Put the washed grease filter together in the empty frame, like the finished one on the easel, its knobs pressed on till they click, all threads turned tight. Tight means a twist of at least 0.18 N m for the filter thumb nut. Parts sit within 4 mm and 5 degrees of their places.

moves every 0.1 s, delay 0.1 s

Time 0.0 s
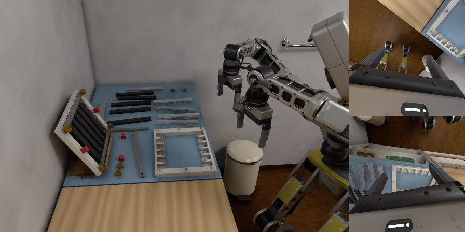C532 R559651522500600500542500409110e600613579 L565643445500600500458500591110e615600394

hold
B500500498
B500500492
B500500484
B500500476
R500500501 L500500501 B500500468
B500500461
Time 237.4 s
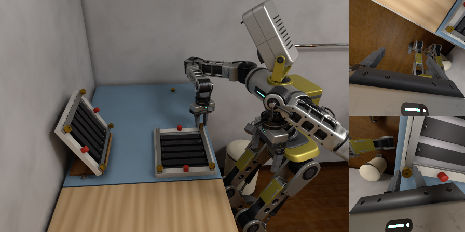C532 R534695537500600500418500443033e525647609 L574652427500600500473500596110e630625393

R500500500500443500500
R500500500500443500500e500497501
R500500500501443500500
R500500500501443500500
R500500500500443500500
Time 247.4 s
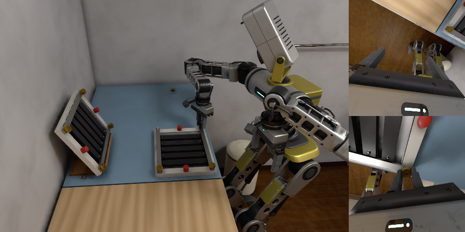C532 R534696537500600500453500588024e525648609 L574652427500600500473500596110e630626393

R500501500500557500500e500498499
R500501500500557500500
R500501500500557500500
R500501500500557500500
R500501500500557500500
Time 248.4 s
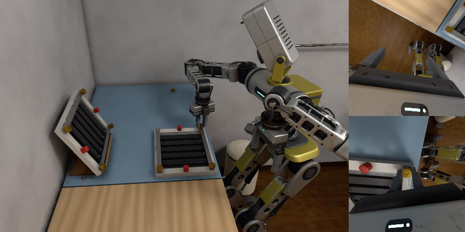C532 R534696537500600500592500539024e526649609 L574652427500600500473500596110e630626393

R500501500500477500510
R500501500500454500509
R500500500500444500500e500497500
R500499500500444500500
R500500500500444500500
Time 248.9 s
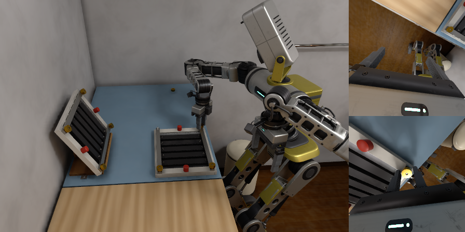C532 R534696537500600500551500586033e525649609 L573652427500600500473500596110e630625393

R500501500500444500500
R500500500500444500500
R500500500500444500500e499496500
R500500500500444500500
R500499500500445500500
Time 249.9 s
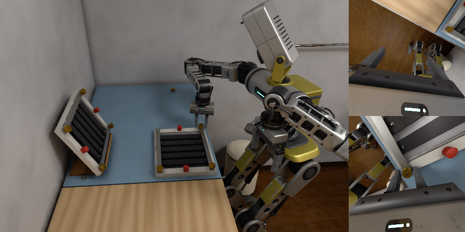C532 R534696537500600500400500506033e525648609 L573652427500600500473500596110e630626393

R500500500500444500500
R500500500500444500500
R500500500500444500500
R500500500500444500500
R500500500500444500500e500497500
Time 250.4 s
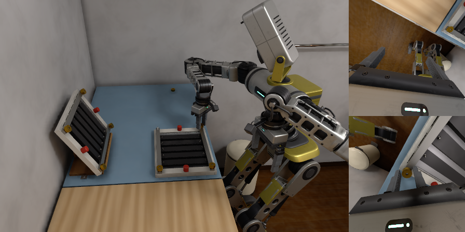C532 R534696537500600500443500418033e525647609 L574652427500600500473500596110e630625393

R500500500500444500500
R500500500501444500500
R500500500501444500500
R500500500500444500500
R500500500500444500500e500496500
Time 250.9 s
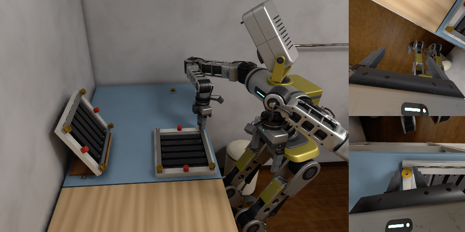C532 R534696537500600500541500409033e525647609 L574652427500600500473500596110e630626393

R500500500500448500500
R500500500500467500500
R500500500500488500500
hold
hold
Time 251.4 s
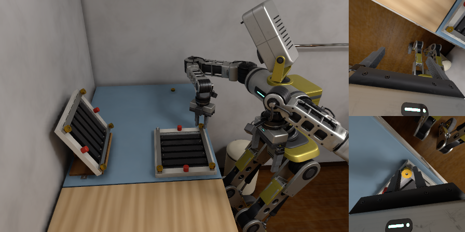C532 R534696537500600500586500448033e525646609 L574652427500600500473500596110e630626393

R500500500500523500485
R500500500500546500500
R500500500500556500500
R500500500500556500500
R500500500500556500500
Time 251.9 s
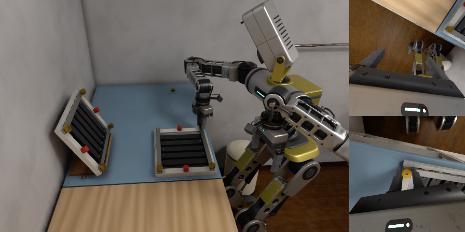C532 R534696537500600500538500408025e525647609 L573652427500600500473500596110e630626393

R500500500500556500491e500499502
R500500500500557500500
R500500500500557500500
R500500500500556500500
R500500500500556500500
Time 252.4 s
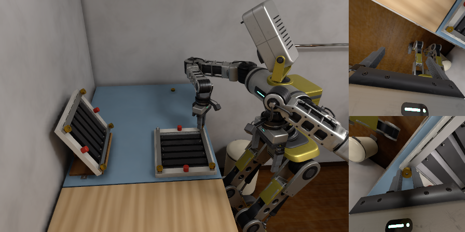C532 R534696537500600500440500420025e525647609 L573652427500600500473500596110e630625393

R500500500500557500500e500499501
R500500500500557500500
R500500500500556500500
R500500500500556501500
R500500500500556501500
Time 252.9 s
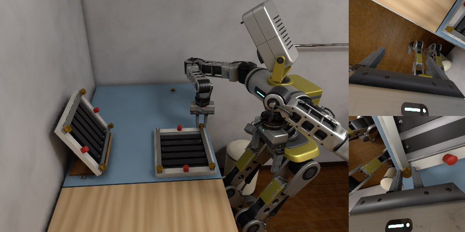C532 R534696537500600500401500510025e525648609 L574652427500600500473500596110e630626393

R500500500500557500500e500498499
R500500500500557500500
R500500500500556501500
R500500500500556501500
R500501500500555500500
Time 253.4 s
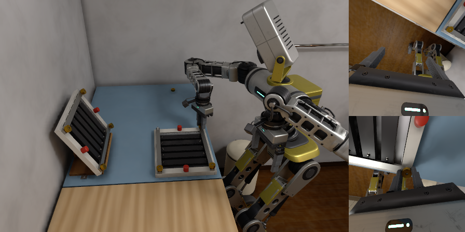C532 R534696537500600500458500591025e525648609 L573652427500600500473500596110e630626393

R500501500500550500500
R500501500500545500500
R500500500500543500500
R500500500500539500500e500499501
R500500500500525500504
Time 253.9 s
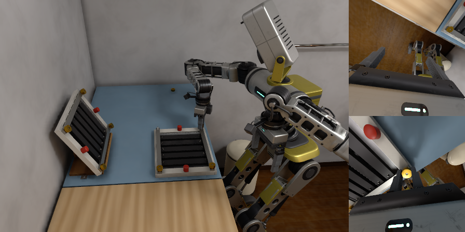C532 R534696537500600500541500591023e526649609 L573652427500600500473500596110e630626393

hold
hold
hold
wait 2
R500500500500501500510
hold
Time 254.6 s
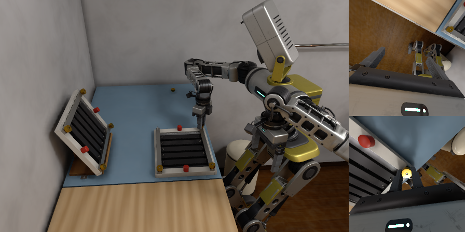C532 R534696537500600500553500585023e525649609 L574652427500600500473500596110e630625393

hold
R500500500500501500500
R500495501500500500500
R499485503500498500500
R495478516500492500500
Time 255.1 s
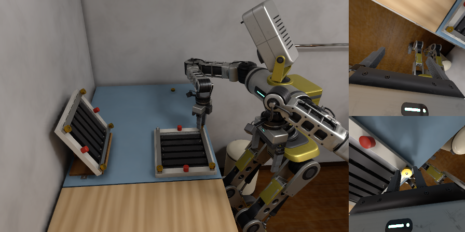C532 R534694538500600500553500585033e526649609 L573652427500600500473500596110e630625393

R489476535500482500500
R484482551500474499503
R481491559500469500500
R481499562500467500500
R481501563500466500500
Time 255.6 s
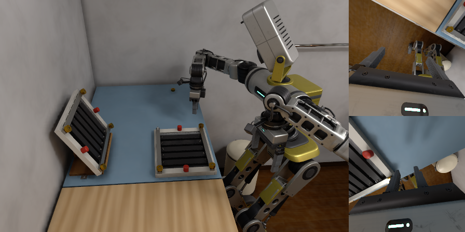C532 R526686560500600499515501599036e540643627 L573652427500600500473500596110e630625393

R480500563501465500500
R480500563501465500500
R480500563500466500500
R480501563500466501500e534494511
R480500563500465501500e526498507
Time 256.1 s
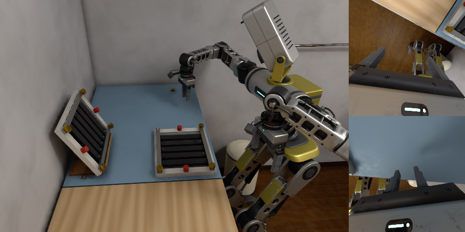C532 R516686594501600499455501590036e567637642 L574652427500600500473500596110e630625393

R480500563501465501500
R480500563501466500500
R480501563501466500500
R480501562501466500500
R480500560501467501500
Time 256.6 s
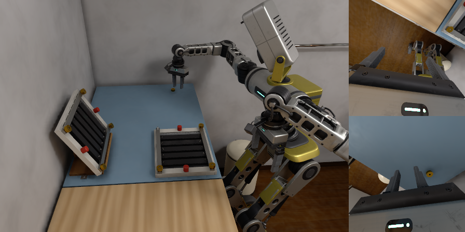C532 R506686628500600499412501547036e576635644 L573652427500600500473500596110e630625393

R483500551500471501500
R487502537500479500500
R492502521501487500500
R496501508
hold
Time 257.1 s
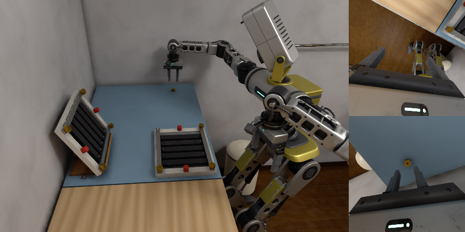C532 R499687649500600499401500510036e571636643 L573652427500600500473500596110e630625393

hold
hold
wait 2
R499500499
hold
hold
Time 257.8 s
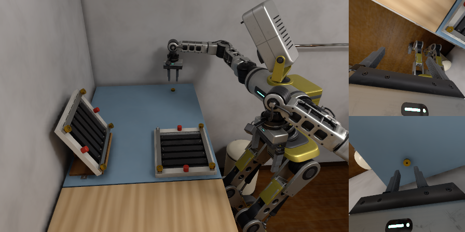C532 R499687649500600500401500510036e571636643 L574652427500600500473500596110e630625393

hold
R500501499500497500500
R500503499500493500500
R500507500500488500500
R500511500500486500500
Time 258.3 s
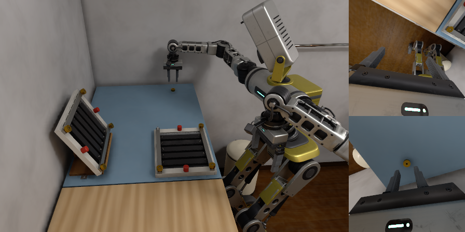C532 R499687648500600500400500503036e571636643 L574652427500600500473500596110e630625393

R500517500500486500500
R501522500500488500500
R501524500500493500500
R500523500
R499521500
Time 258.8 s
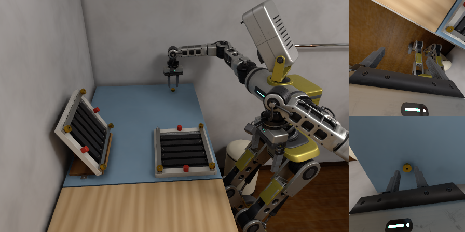C532 R499698648500600500401500483036e571636643 L574652427500600500473500596110e630625393

R500517500
R500510500
hold
hold
R500499500500500500464
hold
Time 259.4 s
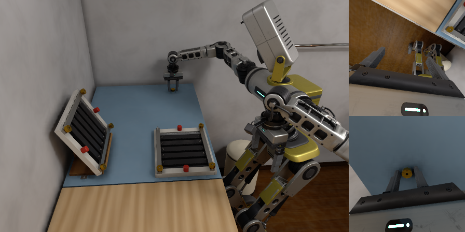C532 R499704648500600500401500484036e570636643 L574652427500600500473500596110e630625393

hold
R500500500
hold
hold
R500490500
R500477498500499500500e503502502
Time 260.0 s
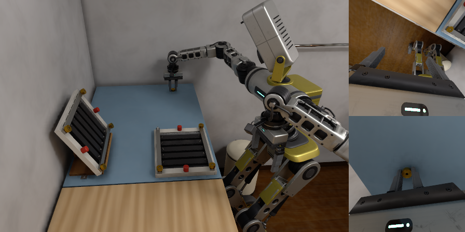C532 R499703648500600500401500484023e570636643 L573652427500600500473500596110e630625393

R499463490500495500500
R497456478500489500500
R494467461501480500500
R491483445500473500500
R490495437500469499500
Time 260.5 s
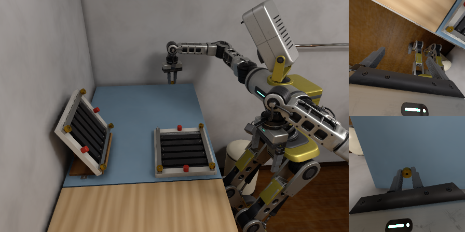C532 R497686636499600501407500463023e570637643 L574652427500600500473500596110e630625393

R490499436500468499500
R491500436500468500500
R491500436499468500500
R491499436499468500500
R490499436500468500500
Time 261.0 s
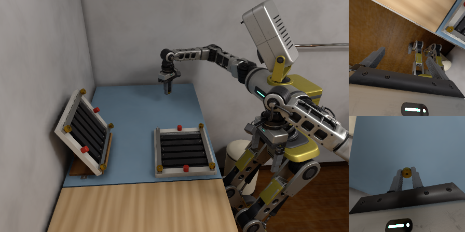C532 R492685602500600500444500417023e556640638 L574652427500600500473500596110e630625393

R490499436500468500500e460504473
R490500436500468500500
R490499436499468500500
R491500437499469500500
R490499437500469500500
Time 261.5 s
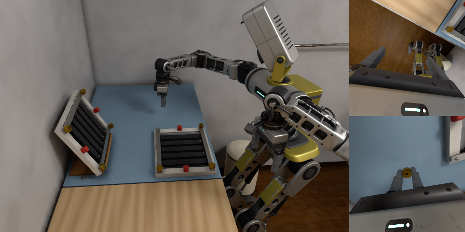C532 R487685567500600500501500400023e535643623 L574652427500600500473500596110e630625393

R490500437500469500500
R491503438500469500500
R492507444500472500500
R494513462500481501500
R497517480499490501500
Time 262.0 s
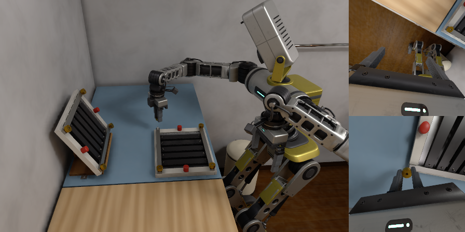C532 R482687536500600501552501415023e520645598 L573652427500600500473500596110e630625393

R499512494499496500500
hold
R500500500
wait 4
R500499501
hold
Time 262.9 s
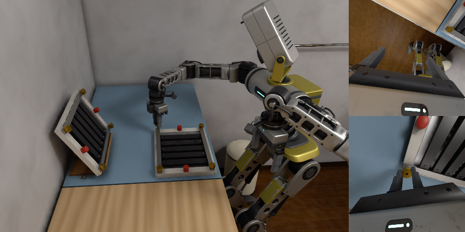C532 R481691533500600500557500418023e519646594 L574652427500600500473500596110e630625393

hold
hold
R501501500
R501503500
R500505500
R500505501
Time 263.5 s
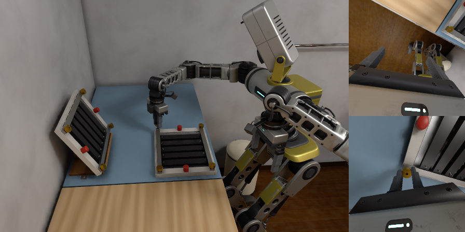C532 R482692533500600500557500418023e519647594 L574652427500600500473500596110e630625393

R500505500
R501505500
R501506500
R500505500
R500505500
